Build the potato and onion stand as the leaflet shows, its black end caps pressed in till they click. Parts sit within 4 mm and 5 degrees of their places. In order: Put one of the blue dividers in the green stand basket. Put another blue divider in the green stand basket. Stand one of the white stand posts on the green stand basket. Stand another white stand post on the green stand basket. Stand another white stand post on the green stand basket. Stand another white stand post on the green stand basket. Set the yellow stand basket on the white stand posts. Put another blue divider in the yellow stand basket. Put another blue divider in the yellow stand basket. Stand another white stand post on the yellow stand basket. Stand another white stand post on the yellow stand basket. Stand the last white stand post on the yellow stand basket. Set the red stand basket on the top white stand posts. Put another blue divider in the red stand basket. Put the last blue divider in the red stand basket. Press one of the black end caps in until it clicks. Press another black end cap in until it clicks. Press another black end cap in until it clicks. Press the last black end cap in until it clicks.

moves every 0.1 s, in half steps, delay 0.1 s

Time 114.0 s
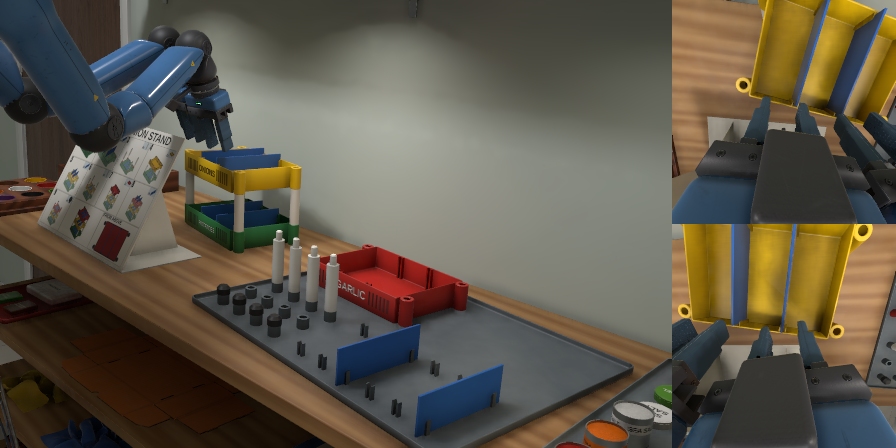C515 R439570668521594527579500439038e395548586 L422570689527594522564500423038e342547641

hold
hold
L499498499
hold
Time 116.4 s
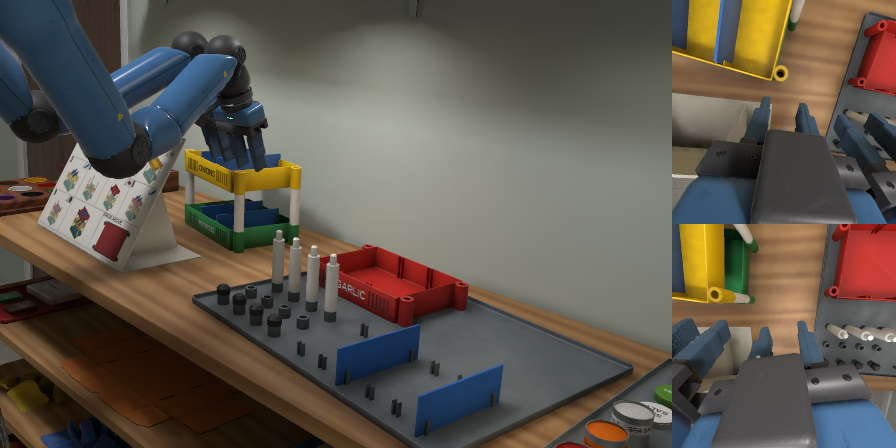C515 R465570614521594527579500439038e421548533 L448570635526594522564500423038e369547587

B481449500
B482450500
B483451501
B484454501
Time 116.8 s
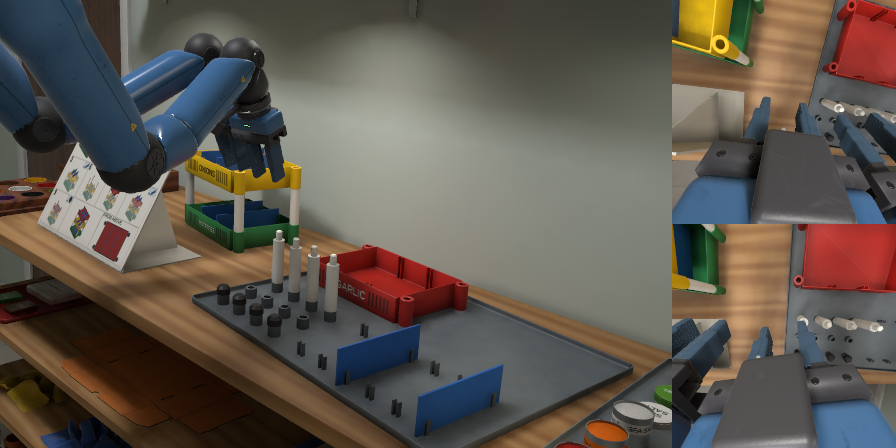C515 R476570592521594527579500439038e432548511 L459570613526594522564500424038e379547565

B484457500
B485460500
B487463500
B488468500
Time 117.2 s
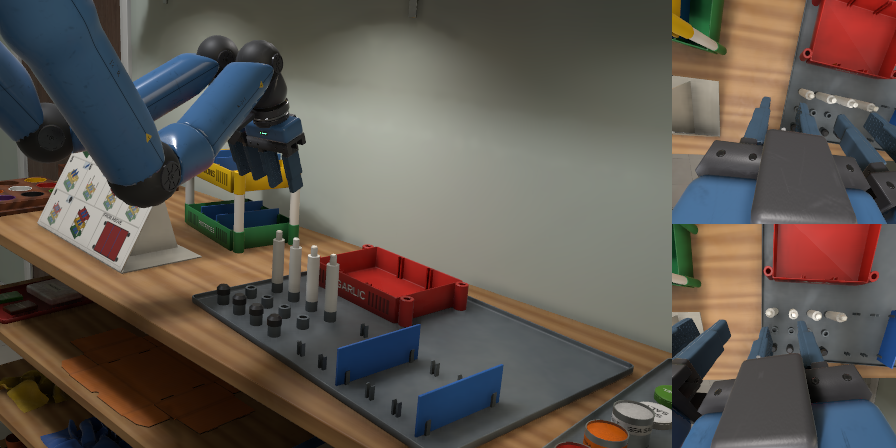C515 R484570575521594527579500439038e440548494 L467570596526594522565500424038e388547548

B490472500
B492477500
B494482500
B495488500
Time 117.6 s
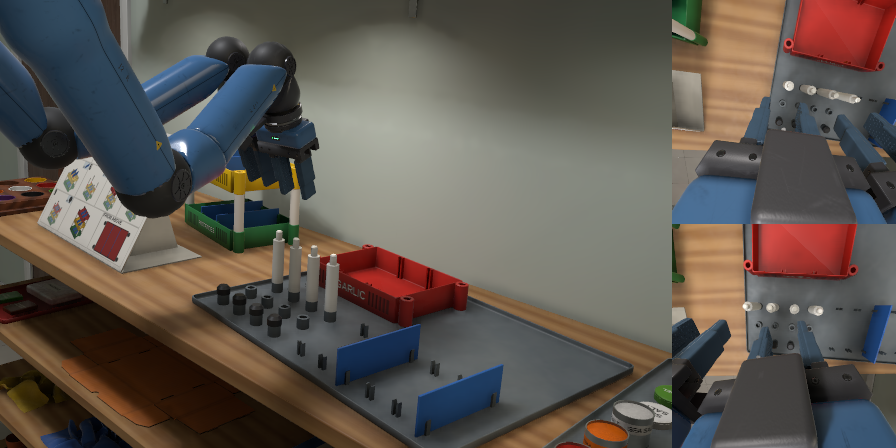C515 R490570565521594527579500439038e445548484 L473570586526594522564500424038e392547538

B497493500
hold
hold
hold
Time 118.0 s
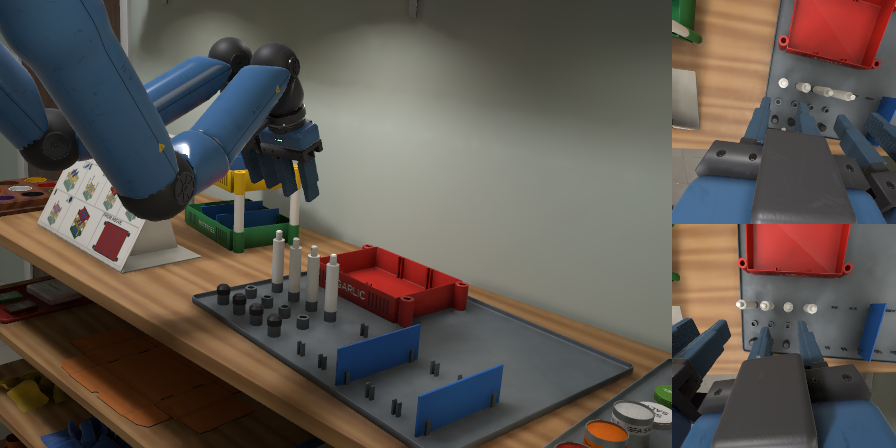C515 R490570563521594527579500439038e446548482 L473570584526594522564500424038e393547536

hold
hold
hold
hold
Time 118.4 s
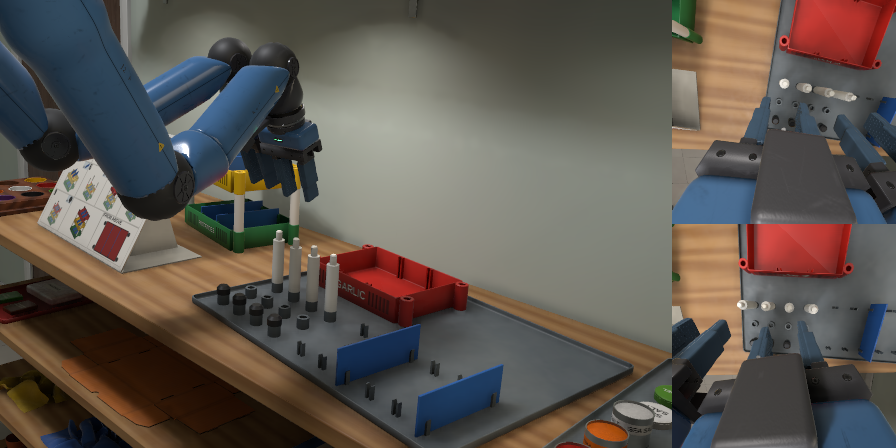C515 R490570564521594527579500439038e446548482 L473570585526594522564500424038e393547536

hold
hold
R501516501 L503516503
R507534501 L506534503
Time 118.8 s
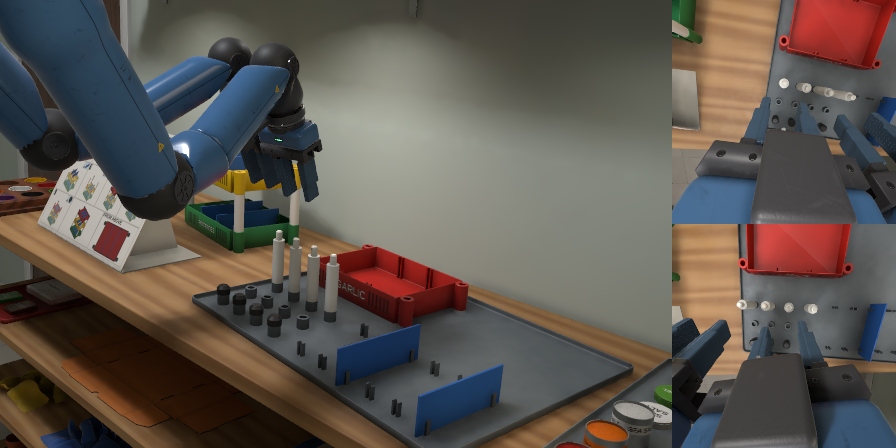C515 R490571564521594527579500439038e446549482 L473571585527594522564500424038e393547536

R513560504500502500500 L511560503500502500500
R514574505 L516574504
R511566503500502500500 L511566505
R509544503 L507544504
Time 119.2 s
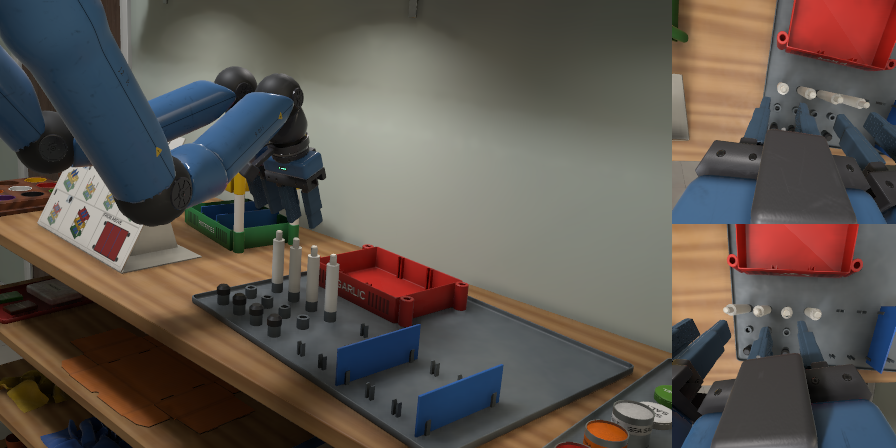C515 R493585565521594527578500438038e446550480 L476585586526594521564500423038e392548536

R504520501 L503520503
L500504500
hold
hold
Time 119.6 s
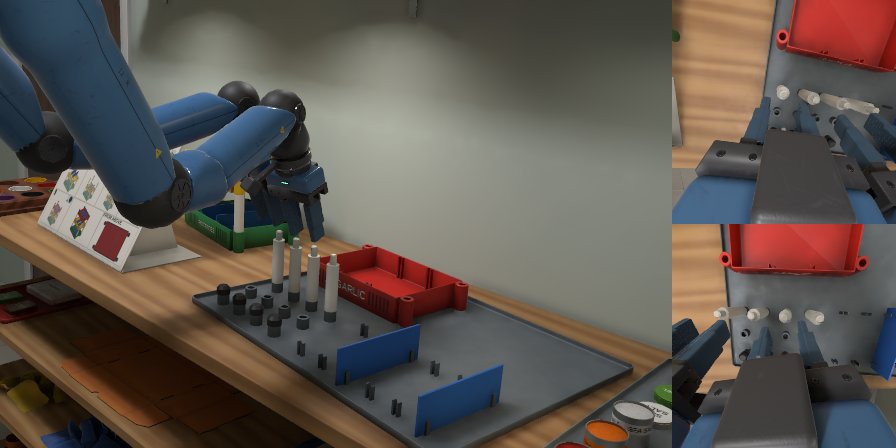C515 R494588565521594527578500438038e446550480 L476588586527594522564500423038e392548536

R501510501 L503510500
R504524504 L506524503501502501500
R509540508 L510540507
R513554513 L511554511500500500500
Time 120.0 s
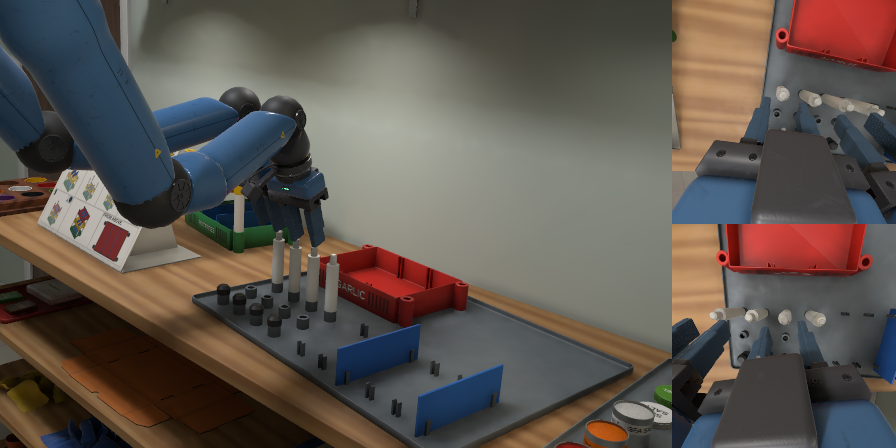C515 R495593566521594527578500438038e446550480 L478593587526594522563501422038e393547536

R514560514 L512560514
R513558513 L513558513
R509546508 L510544510
R506528506 L504528507
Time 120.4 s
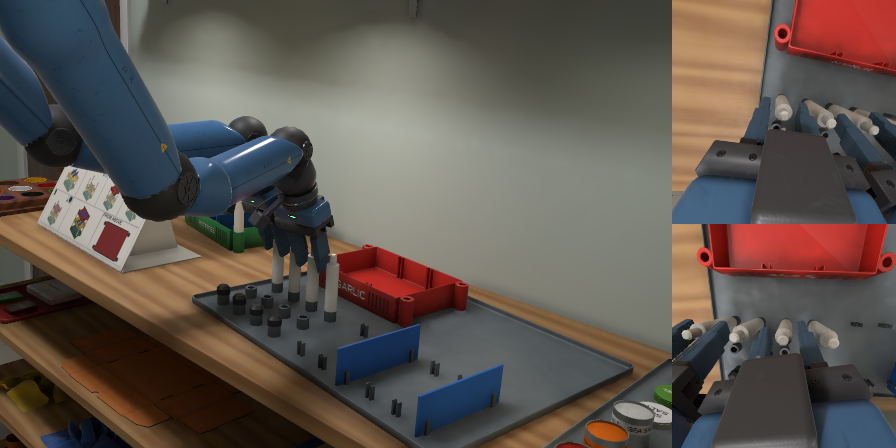C515 R497606569521594526578500438038e448548482 L480606590526594522563500422038e395545538

R501512501 L503512503
hold
R499500499 L499498499
R500500500500500500462 L499498499500500500462
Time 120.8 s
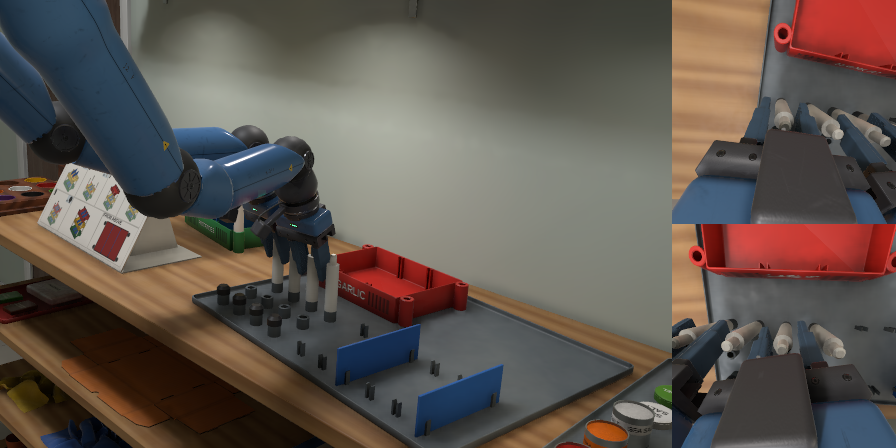C515 R498607569521594527578500438038e448548483 L481607590526594522563500422038e396544538

hold
hold
hold
hold
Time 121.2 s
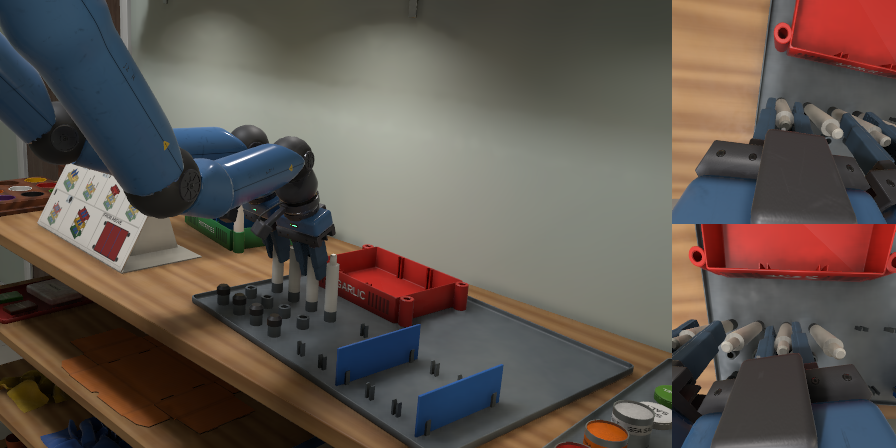C515 R498607569521594527578500438021e448548483 L481607590526594522563500422024e396544538

R499500499
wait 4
R500502500 L501500501
hold
hold
